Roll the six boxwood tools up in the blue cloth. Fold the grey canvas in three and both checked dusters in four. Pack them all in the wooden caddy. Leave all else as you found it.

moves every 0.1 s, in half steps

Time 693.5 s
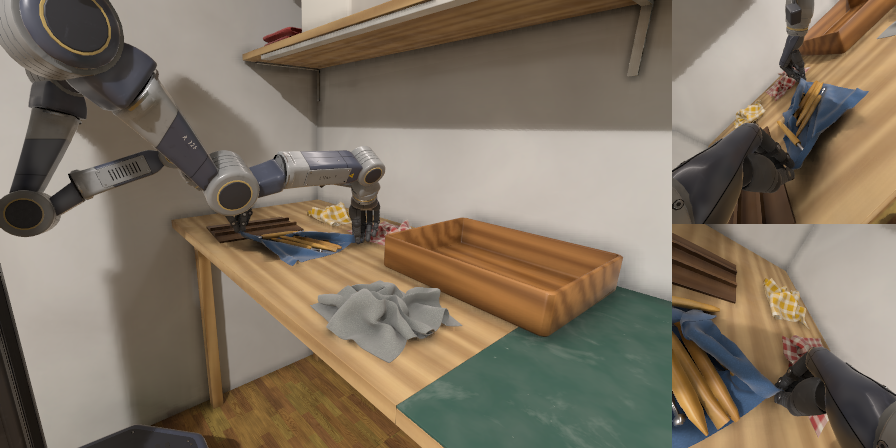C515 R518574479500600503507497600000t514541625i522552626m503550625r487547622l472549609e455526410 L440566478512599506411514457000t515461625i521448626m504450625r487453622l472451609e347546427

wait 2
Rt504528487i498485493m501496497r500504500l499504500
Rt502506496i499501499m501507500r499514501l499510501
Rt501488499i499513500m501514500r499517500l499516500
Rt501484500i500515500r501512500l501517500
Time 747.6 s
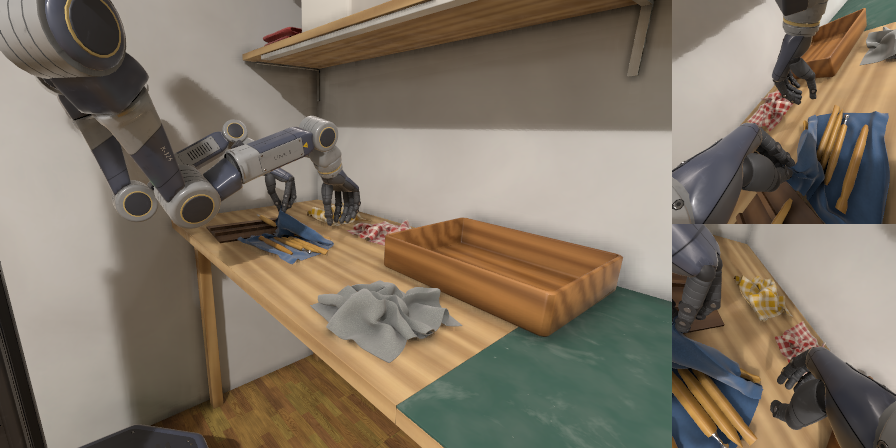C515 R502559475496600494549507587024t515527625i521566625m504567625r487567621l472568610e436533411 L465557497508599490401507493000t513457624i522449626m504449625r487453622l472451609e380546464

R496500503502500501500t500501500i500499500m500499500r500499500
R492504512505496503500
R487508523509490504500
R485512531510486507500
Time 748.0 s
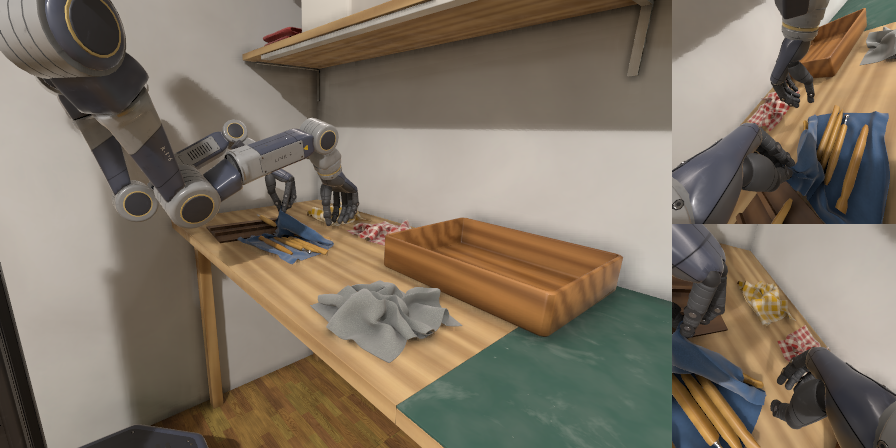C515 R501561478495600497546505589023t515528625i521565625m504566625r487566621l472568610e436533411 L465558497508599490401507493000t513457624i522449626m504449625r487453622l472451609e380546464

R483514534511486510500
R482516532511486510500e503490512
R484516528510488507500
R487514523506492505500
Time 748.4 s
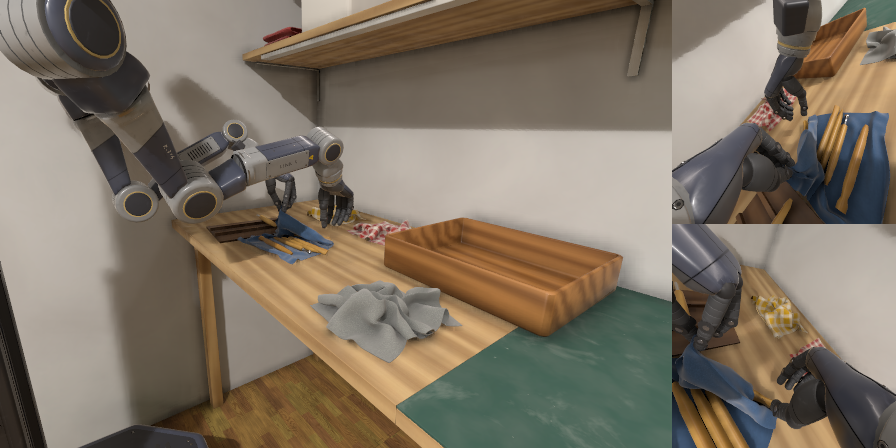C515 R498564485489599503537502593022t515528625i521565625m504566625r487566621l472568610e437531413 L465558497508599490401507493000t513457624i522449626m504449625r487453622l472451609e381547464

R492516512505494503500
R496516505
R499518497
R500518496
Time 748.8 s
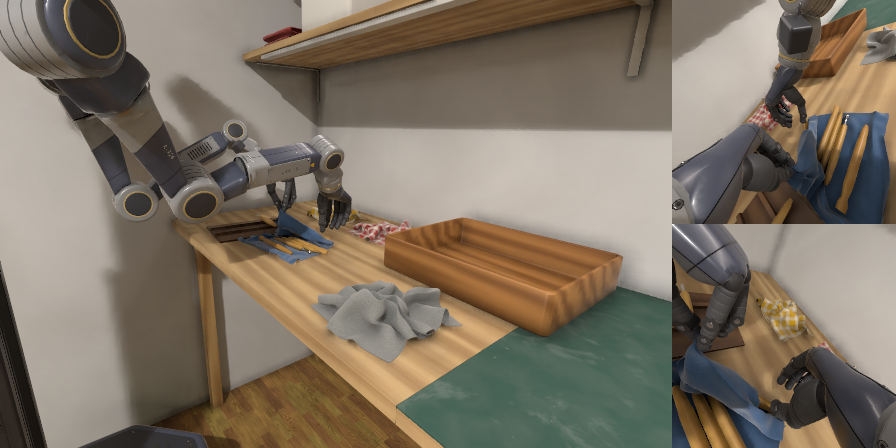C515 R496568488487599505534500594022t515528625i521565625m504566625r487566621l472568610e437531413 L465557497508599490401507493000t513457624i522449626m504449625r487453622l472451609e381547464

R498516495
R496512494
R497510492
R497508492
